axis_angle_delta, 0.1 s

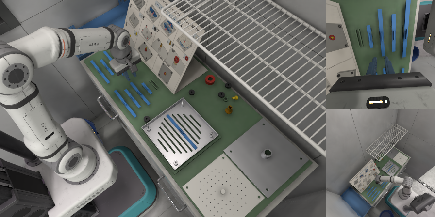R 436 138 74, 0 0 -100, -100 0 0, 22. Base. Camera 261 -434 868, 21 41 -89, 80 -60 -9

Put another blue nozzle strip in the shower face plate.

position: -0.2 5.6 0.1; rotation: 1.00 0.05 -0.03 0.5
base: 0.0 0.0 0.0
